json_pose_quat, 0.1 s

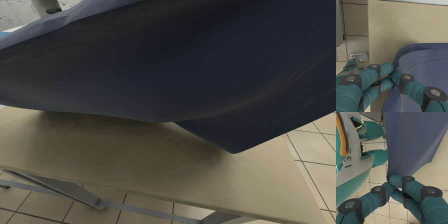R 259 -98 468, -30 5 -95, 94 -15 -30, 0, tips 0 -5 146, 12 4 147, -12 5 147. L 348 317 351, 8 -2 -100, 98 -16 8, 0, tips 0 8 146, 12 -6 148, -12 -5 148. Base. Head 0 46. Camera 189 0 436, 70 0 -72, 0 -100 0
{"right": {"position": [0.259, -0.098, 0.468], "rotation": [0.117, -0.751, -0.642, 0.099], "gripper": 0.000, "thumb": [0.000, -0.005, 0.146], "index": [0.012, 0.004, 0.147], "middle": [-0.012, 0.005, 0.147]}, "left": {"position": [0.348, 0.317, 0.351], "rotation": [0.032, 0.762, 0.647, 0.023], "gripper": 0.000, "thumb": [0.000, 0.008, 0.146], "index": [0.012, -0.006, 0.148], "middle": [-0.012, -0.005, 0.148]}, "base": [0.000, 0.000, 0.000], "head": [0.001, 0.799]}

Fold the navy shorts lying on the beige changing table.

{"right": {"position": [0.264, -0.099, 0.470], "rotation": [0.115, -0.752, -0.642, 0.097], "thumb": [0.000, 0.021, 0.131], "index": [0.012, -0.017, 0.136], "middle": [-0.012, -0.014, 0.136]}, "left": {"position": [0.351, 0.317, 0.353], "rotation": [0.031, 0.762, 0.647, 0.021], "thumb": [0.000, -0.020, 0.130], "index": [0.012, 0.015, 0.136], "middle": [-0.012, 0.016, 0.136]}}
